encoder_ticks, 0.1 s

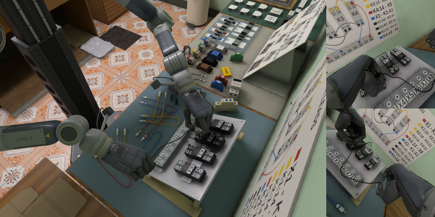R joints 67 51 -103 104 9 -40 43, 547 -171 109, 40 3 -92, 88 28 39, 0, tips 18 39 107, 20 50 108, 6 45 62, -10 43 56, -22 42 51. L joints 35 43 -77 85 24 -37 39, 603 21 110, 27 -35 -90, -90 23 -36, 4, tips 18 -33 105, 18 -60 107, 6 -43 71, -10 -40 62, -21 -40 56. Torso joints 612. Base. Camera 746 -315 734, -37 46 -80, 82 58 -5
2809,2633,880,3237,2146,1588,2541,0,18,39,107,20,50,108,6,45,62,-10,43,56,-22,42,51,2447,2542,1174,3012,2319,1628,2487,4,18,-33,105,18,-60,107,6,-43,71,-10,-40,62,-21,-40,56,612,0,0,2048

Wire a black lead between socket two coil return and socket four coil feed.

2808,2633,880,3236,2145,1589,2541,0,19,50,100,21,40,101,7,44,63,-10,43,56,-21,42,51,2446,2543,1174,3012,2320,1629,2486,11,17,-29,106,17,-65,108,6,-43,73,-10,-40,65,-21,-40,58,612,0,0,2048
